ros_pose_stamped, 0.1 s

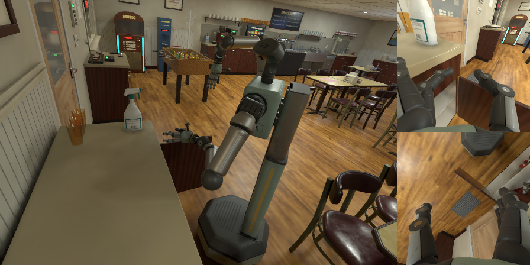R 419 -262 1159, 0 0 -100, 0 100 0, 126, tips 0 -75 145, 23 74 147, 0 74 147, -23 74 147. L 522 115 907, 97 -21 -10, -21 -98 -1, 39, tips 0 29 145, 23 -103 129, 0 -28 146, -23 -103 129. Camera -28 1111 1562, 31 -81 -49, -90 -41 11
right_pose: {position: {x: 0.4193, y: -0.2616, z: 1.1589}, orientation: {x: 0.000, y: -1.000, z: 0.001, w: 0.001}}
right_gripper: {position: 0.1261}
right_thumb: {thumb_x: 0.0000, thumb_y: -0.0753, thumb_z: 0.1451}
right_index: {index_x: 0.0230, index_y: 0.0736, index_z: 0.1467}
right_middle: {middle_x: 0.0000, middle_y: 0.0736, middle_z: 0.1467}
right_ring: {ring_x: -0.0230, ring_y: 0.0736, ring_z: 0.1467}
left_pose: {position: {x: 0.5218, y: 0.1145, z: 0.9068}, orientation: {x: 0.738, y: -0.080, z: 0.667, w: 0.067}}
left_gripper: {position: 0.0394}
left_thumb: {thumb_x: 0.0000, thumb_y: 0.0293, thumb_z: 0.1447}
left_index: {index_x: 0.0230, index_y: -0.1028, index_z: 0.1289}
left_middle: {middle_x: 0.0000, middle_y: -0.0279, middle_z: 0.1463}
left_ring: {ring_x: -0.0230, ring_y: -0.1028, ring_z: 0.1289}

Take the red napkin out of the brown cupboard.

right_pose: {position: {x: 0.4193, y: -0.2617, z: 1.1588}, orientation: {x: 0.000, y: -1.000, z: 0.001, w: 0.001}}
left_pose: {position: {x: 0.5157, y: 0.1154, z: 0.8870}, orientation: {x: 0.737, y: -0.080, z: 0.667, w: 0.067}}
left_gripper: {position: 0.0396}
left_thumb: {thumb_x: 0.0000, thumb_y: 0.0292, thumb_z: 0.1447}
left_index: {index_x: 0.0230, index_y: -0.1027, index_z: 0.1289}
left_middle: {middle_x: 0.0000, middle_y: -0.0282, middle_z: 0.1463}
left_ring: {ring_x: -0.0230, ring_y: -0.1027, ring_z: 0.1289}
